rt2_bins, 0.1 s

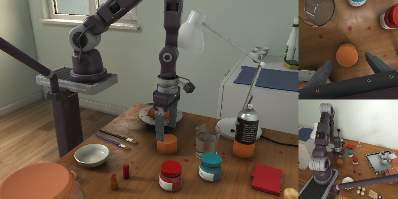R 397 27 79, -1 0 -100, 0 -100 0, 94. Camera 706 -710 527, -42 82 -39, 89 45 0

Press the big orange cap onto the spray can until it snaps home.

0 128 128 128 128 128 128 37
